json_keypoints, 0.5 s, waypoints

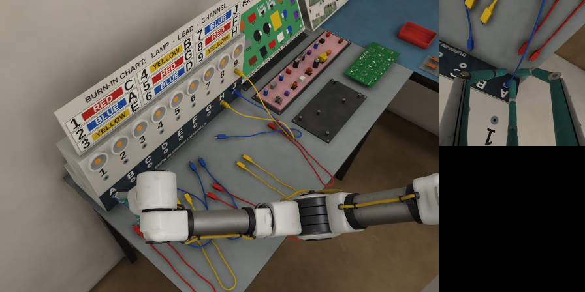R 684 45 81, 46 -6 -89, 14 99 1, 20, tips 0 -18 199, 13 9 198, -12 9 198. Base. Camera 265 264 957, 32 -48 -82, -82 -57 1
{"arm": {"points": [628.6, 52.2, 187.8, 681.0, 25.8, 81.3, 686.5, 65.0, 81.7], "thumb": [0.0, -17.9, 198.7], "index": [12.7, 9.0, 198.3], "middle": [-11.8, 9.3, 198.1]}, "base": [0.0, 0.0, 0.000]}

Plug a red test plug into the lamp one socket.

{"arm": {"points": [631.5, 37.5, 170.2, 665.5, 10.5, 56.2, 671.6, 54.3, 56.2], "thumb": [0.0, -18.5, 199.3], "index": [15.7, 9.0, 199.3], "middle": [-15.8, 10.0, 199.3]}, "base": [-0.2, 0.0, 0.000]}
